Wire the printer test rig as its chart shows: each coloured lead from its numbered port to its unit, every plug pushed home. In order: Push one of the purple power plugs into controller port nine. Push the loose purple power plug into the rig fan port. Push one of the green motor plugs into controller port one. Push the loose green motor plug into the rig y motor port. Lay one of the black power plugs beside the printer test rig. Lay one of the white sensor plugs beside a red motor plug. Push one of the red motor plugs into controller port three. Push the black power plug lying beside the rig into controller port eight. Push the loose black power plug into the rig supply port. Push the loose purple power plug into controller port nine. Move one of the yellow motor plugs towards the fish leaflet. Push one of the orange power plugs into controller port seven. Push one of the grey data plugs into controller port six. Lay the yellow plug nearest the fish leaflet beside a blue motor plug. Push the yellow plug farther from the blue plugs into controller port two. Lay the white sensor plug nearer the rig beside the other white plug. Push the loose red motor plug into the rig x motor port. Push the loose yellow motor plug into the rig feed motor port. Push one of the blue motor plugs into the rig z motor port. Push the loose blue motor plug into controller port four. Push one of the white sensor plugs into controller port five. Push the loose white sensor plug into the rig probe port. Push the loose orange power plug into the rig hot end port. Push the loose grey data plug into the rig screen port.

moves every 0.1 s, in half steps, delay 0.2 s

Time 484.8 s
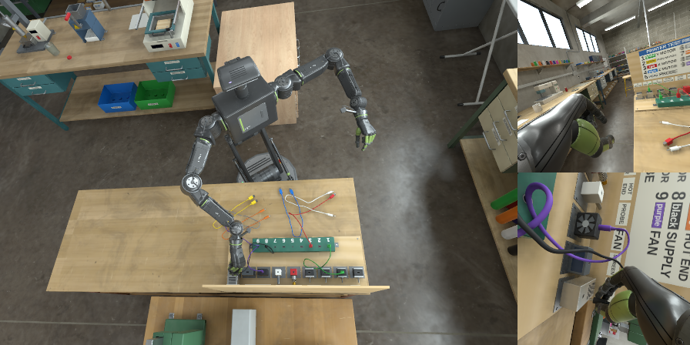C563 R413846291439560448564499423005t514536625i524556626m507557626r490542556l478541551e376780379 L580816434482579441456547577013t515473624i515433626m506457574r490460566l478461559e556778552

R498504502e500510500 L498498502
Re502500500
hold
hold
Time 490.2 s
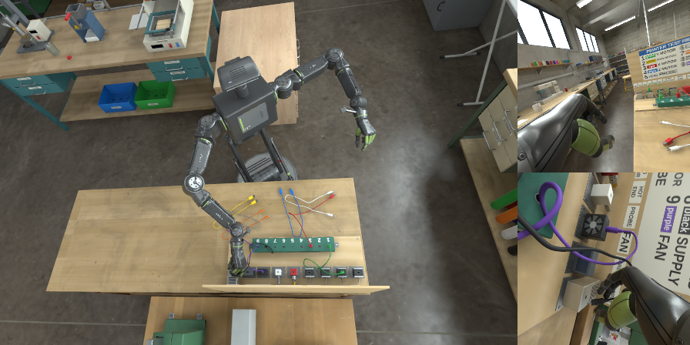C563 R414848291436559450566508425022t515528624i524566625m506565625r490540566l479539559e379780379 L580816434482579441456547577013t515473624i515433626m506457574r490460566l478461559e556778552

R503484495
R503486495t500503500i500496500m500495500
Rt500503500i500495500m500495500
Rm500495500
R498498502t500503501i500495500m500495500
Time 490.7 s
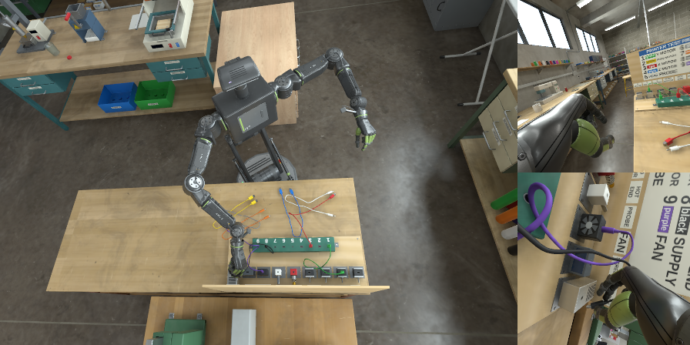C563 R414846290437559450566508425015t515531624i524562625m506561625r490540566l479539559e379780379 L580816434482579441456547577013t515473624i515433626m506457574r490460566l478461559e556778552

Rt500503500i500495500m500500499
Rt500499500i500495500
Ri500495500
Ri500495500
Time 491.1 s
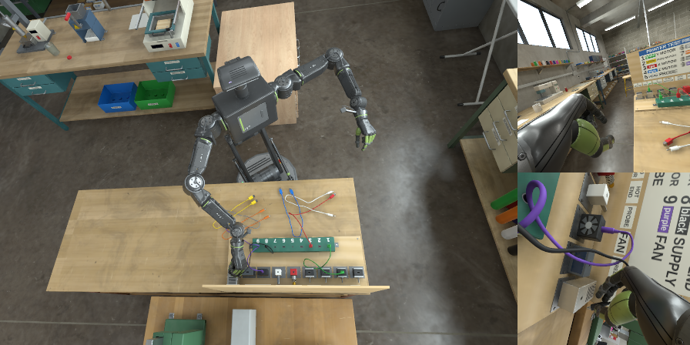C563 R414846290436559450566508425009t515533625i524556625m506557626r490540566l479539559e379780379 L580816434482579441456547577013t515473624i515433626m506457574r490460566l478461559e556778552

Ri500495499
Rt500502500i499498499
Rt500507499i499498499m500498500r500500499
Rt501511497i499498499m500496498r500500497l500500498
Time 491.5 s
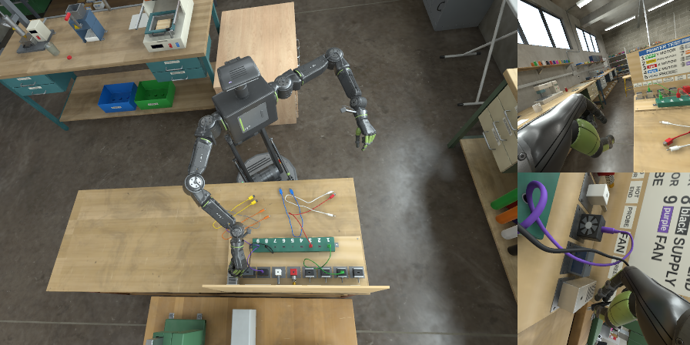C563 R414846290436559450566508425008t515531624i524550626m506558625r490540566l479539559e379780379 L580816434482579441456547577013t515473624i515433626m506457574r490460566l478461559e556778552

Ri499497499l501500497
Rt500503499m500497499r500500497
Rt500500501i500499500m500500501r500500497l501501498
Rt500499502i501498500m500499502r500500503l500500503
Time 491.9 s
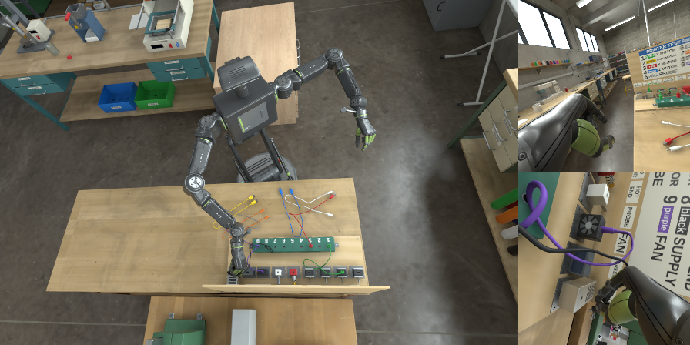C563 R414846290436559450566508425000t515539622i523548625m506555623r490540563l479540557e379780379 L580816434482579441456547577013t515473624i515433626m506457574r490460566l478461559e556778552

Rt500501502m500498502
Rt500503501m500496501l500499503
Rt500506500m500495500
Rt500508499m500494499
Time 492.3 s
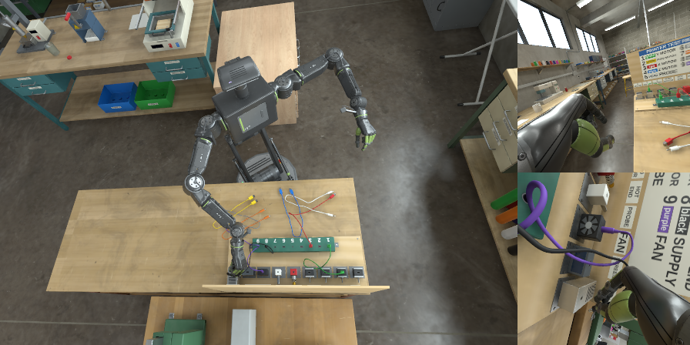C563 R414846290436559450566508425000t515538625i524548625m506554625r490540565l479539559e379780379 L580816434482579441456547577013t515473624i515433626m506457574r490460566l478461559e556778552

Rm500495499
Rt501505499i499498499m500498499
Rt501509497i498496499m499496498r500500499l500500499
R498500502t501514494i497493497m499494496r500500497l500500497
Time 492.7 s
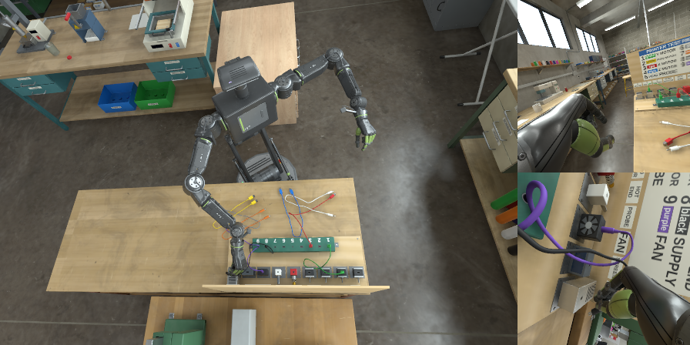C563 R414846290436559450566508425000t515541626i525548625m507550626r490540566l479539559e379780379 L580816434482579441456547577013t515473624i515433626m506457574r490460566l478461559e556778552

R492506507t502521491i496490495m499490494
R490514510t503526488i495488495m499488493r500500497l501500497
R490518508r500500497l501501498
R494520507i496491496r500500497l501501498
